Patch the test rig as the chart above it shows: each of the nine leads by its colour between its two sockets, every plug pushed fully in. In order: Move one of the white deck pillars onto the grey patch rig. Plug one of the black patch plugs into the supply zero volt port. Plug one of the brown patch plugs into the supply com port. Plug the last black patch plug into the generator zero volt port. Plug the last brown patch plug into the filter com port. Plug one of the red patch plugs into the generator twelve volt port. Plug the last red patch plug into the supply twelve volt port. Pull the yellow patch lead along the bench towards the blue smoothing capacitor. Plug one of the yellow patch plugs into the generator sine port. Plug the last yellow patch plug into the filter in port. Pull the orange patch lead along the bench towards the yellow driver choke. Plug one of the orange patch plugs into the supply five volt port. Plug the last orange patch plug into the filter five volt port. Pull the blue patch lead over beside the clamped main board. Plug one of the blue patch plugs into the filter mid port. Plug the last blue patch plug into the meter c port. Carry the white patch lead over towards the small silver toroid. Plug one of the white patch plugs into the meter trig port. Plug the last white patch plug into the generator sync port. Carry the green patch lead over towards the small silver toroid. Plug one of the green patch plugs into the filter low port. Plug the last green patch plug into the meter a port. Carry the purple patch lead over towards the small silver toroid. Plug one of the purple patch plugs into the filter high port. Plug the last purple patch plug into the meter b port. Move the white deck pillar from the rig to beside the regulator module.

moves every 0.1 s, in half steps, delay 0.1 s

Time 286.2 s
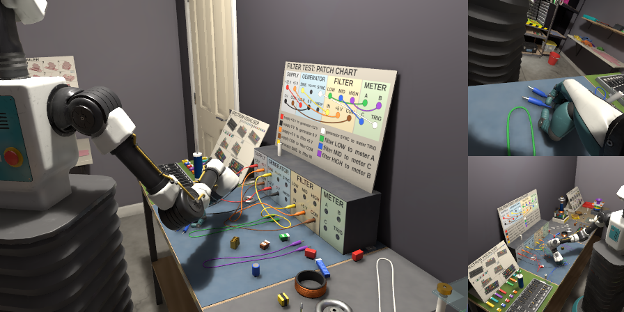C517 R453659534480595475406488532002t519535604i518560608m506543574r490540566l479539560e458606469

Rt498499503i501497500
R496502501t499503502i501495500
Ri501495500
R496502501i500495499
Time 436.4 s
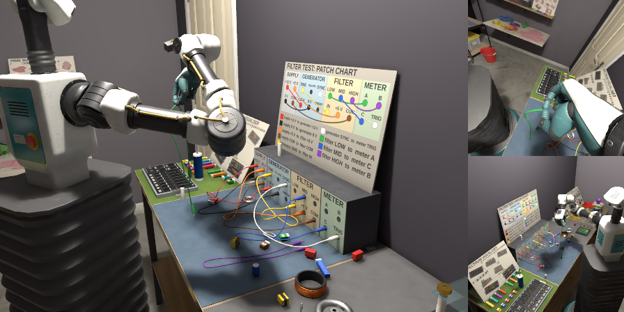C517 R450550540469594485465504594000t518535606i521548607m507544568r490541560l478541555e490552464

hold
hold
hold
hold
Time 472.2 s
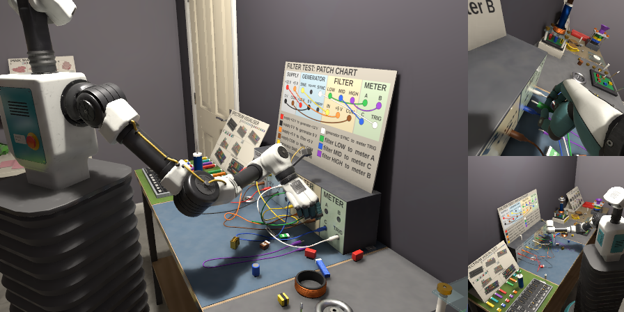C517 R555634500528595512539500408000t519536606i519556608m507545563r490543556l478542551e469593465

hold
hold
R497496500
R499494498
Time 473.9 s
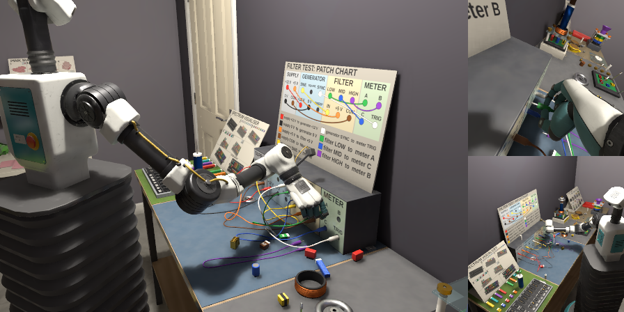C517 R558635500528595512539500408001t518535606i520556608m507545562r489543555l478542551e470594468

R502494506496508505500
R500494507498510507500t502510495i500490494
R500494507498510507500t502512494i500489493
R502494506496508505500t503514493i502487492
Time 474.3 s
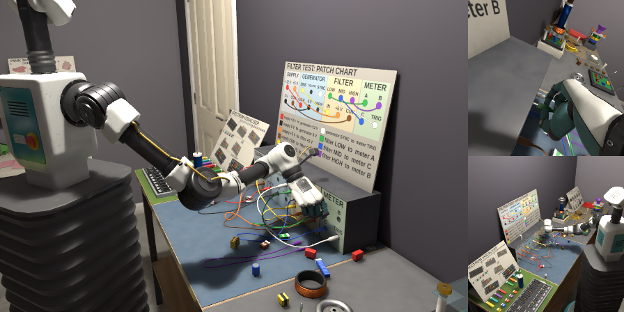C517 R559634500526596510535500406001t519535606i520556608m507545563r489543555l478542551e471594474

R502494503498506504500t503516491i503486490
R502494506t502517490i499483487
Rt503519489i503483488
Rt504519489
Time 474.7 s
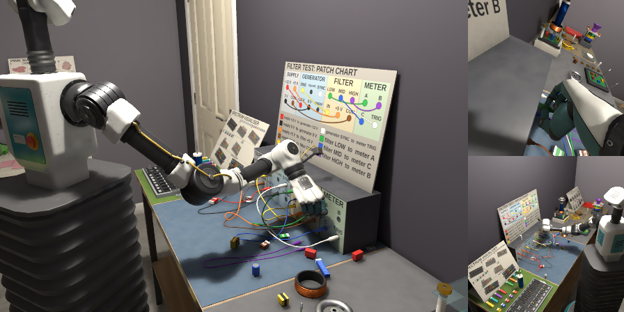C517 R559634501523597508530500405000t518535606i519555608m507545563r489543555l478542551e472593479

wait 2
R501496502
R505496504
R509494506
R512494509
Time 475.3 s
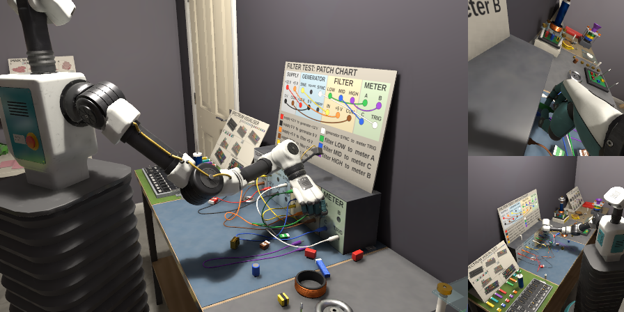C517 R559634501523597507530500405000t518535606i519556608m507545563r489543555l478542551e472593479

R512496509
R513494510
R516494511
R520496513
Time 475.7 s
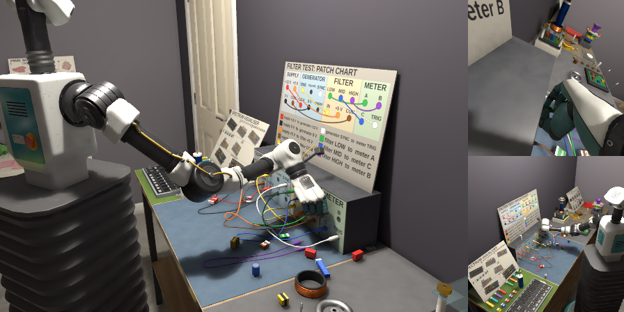C517 R561634502523597507530500405000t517536606i519556608m507545563r489543555l478542551e472592482

R521496515
R521496515t503518489i504482488
hold
R513496510
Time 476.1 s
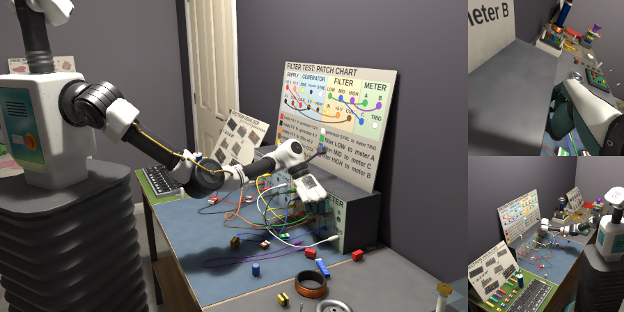C517 R562634503523597507530500405000t516536605i519556608m507545563r489543555l478542551e473591485

R510494510
hold
hold
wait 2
R502496506t505513493i503486491
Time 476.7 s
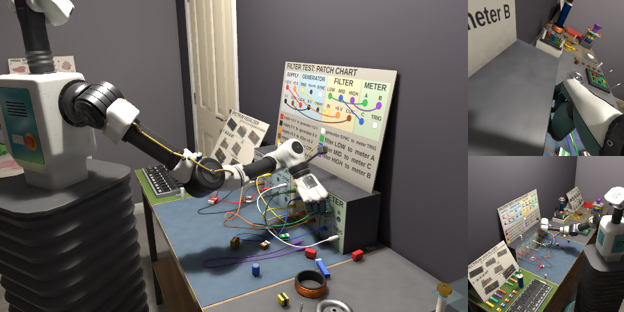C517 R563634503523597507530500405000t513537605i518556608m507545563r489543555l478542551e473591486

R497496502500500500500t501504498i501495498
R496498501t500499500i500501500
Rt500497500i500503500
R497496502t500494500i499506499r500500501
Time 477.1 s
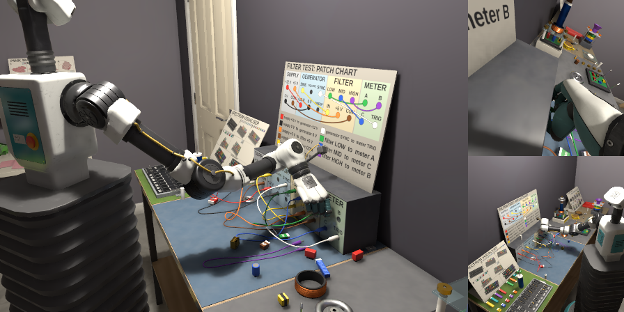C517 R563634503523597507530500405001t513536605i518558609m507545563r489543555l478542551e473591484

R496494501t502491501i499508499m500499505r500499502l500499501
R494488499t503495501i499508499m500499506r500498506l501498505
R490480497500498500500i499503500m499500506r501497505l500498504
R477466502498488504500m499500506r500498506l501498506
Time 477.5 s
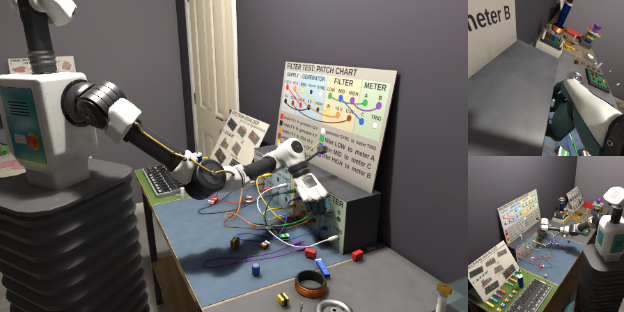C517 R563633503523597507530500405013t516528606i517567607m507544568r490541559l478540553e473592484

R463458507494474509500t501501500i500498500m500499505r500499505
R455462521494458515500m500499504r500500504l501500504
R453476530491446519500m500500502l501500502
R453488537490440520500r500500501
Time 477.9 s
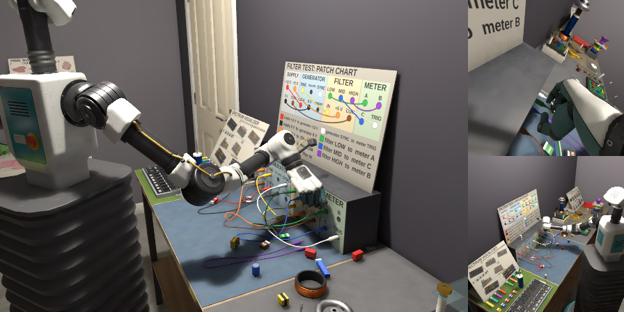C517 R556626505514599508549500413011t517529606i517566608m506543573r490540565l479539558e472592476

R454492539489440518500m500500501r500500501l500500501
R457494537489438518500
R457496537490438517500
R461498534489438516500
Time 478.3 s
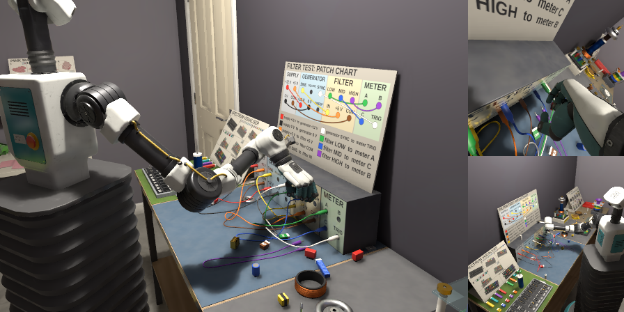C517 R546626512499600503580502441010t517529606i517565608m506543574r490540566l479539560e470593470

R461498534491438514500
R462498533492436513500
R462496533494436515500
R464496532495436514500
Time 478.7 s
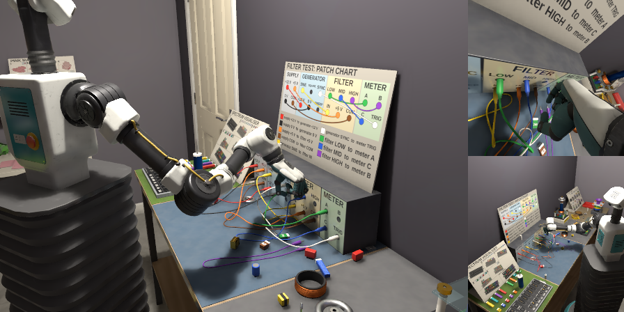C517 R539626519490599494597508479010t517529606i517565608m506543574r490540566l479539560e470593465

R465494533497438512500
R465494531498438511500
R467494532500436513500
R465494531501436514500
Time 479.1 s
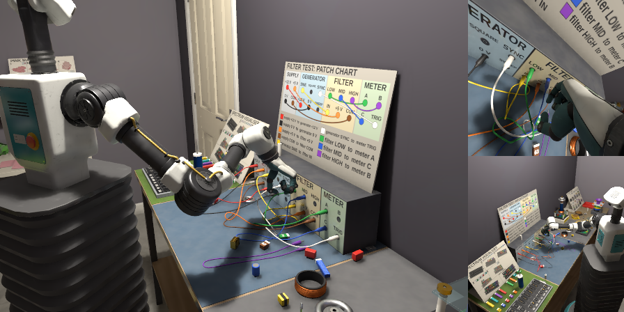C517 R532625525486598486596517522010t517529606i517565608m506543574r490540566l479539560e471590460

R464494529502438516500
R463494527502438516500
R462496526504438515500
R461496521505438516500
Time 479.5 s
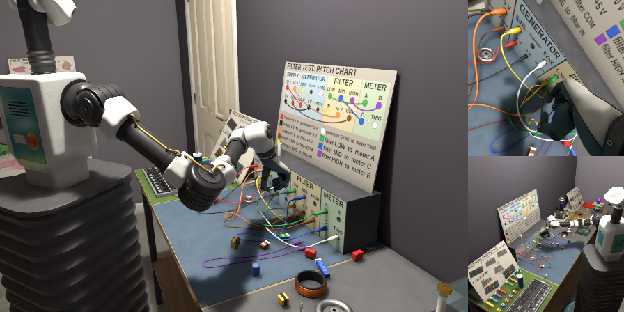C517 R525625530484596480575526560010t517529606i517565608m506543574r490540566l479539560e474584456

R460498517503438518500
R461502514502438516500
R460506513502438516500
R460510510502436516500
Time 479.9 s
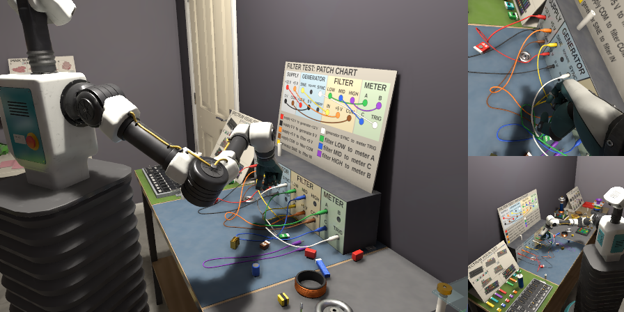C517 R517625533483595474540531586010t517529606i517565608m506543574r490540566l479539560e476581455

R460510510502438513500
R460510510504438512500
R458512511504436512500
R458510514507436512500
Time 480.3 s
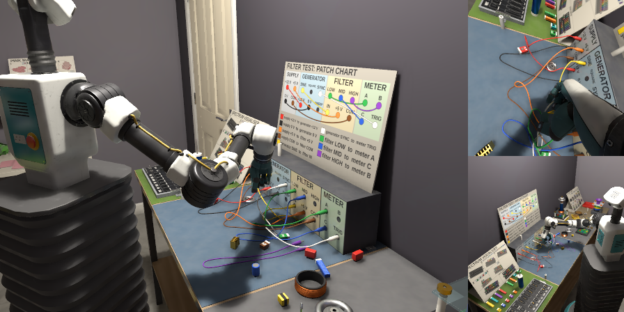C517 R510628534487594469497531595010t517529606i517565608m506543574r490540566l479539560e475584460

R458510514508436514500
R459508515510438513500
R459506518511440512500
R460504520514442512500
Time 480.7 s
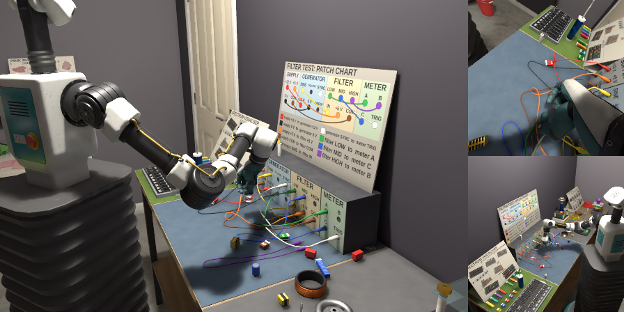C517 R502631537492595470454523586010t517529606i517565608m506543574r490540566l479539560e473590468

R461502519514446512500
R467500517513454510500
R477498512510468507500
R486498505505482504500
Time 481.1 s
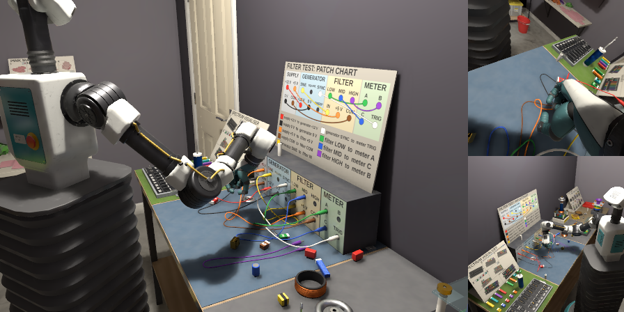C517 R495632541494597477426511566010t517529606i517565608m506543574r490540566l479539560e470594477

hold
hold
R498496501500500500500
hold
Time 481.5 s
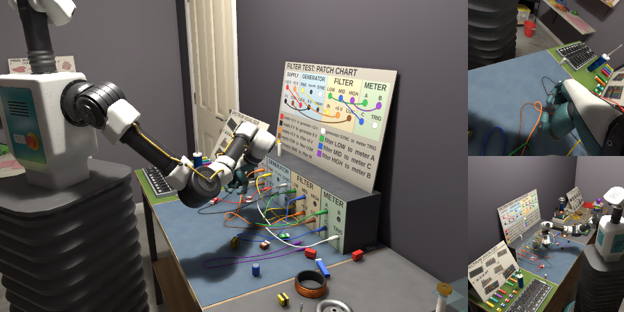C517 R494632541494597478423510563010t517529606i517565608m506543574r490540566l479539560e470595479

hold
B497499497
B490496490
B479492479
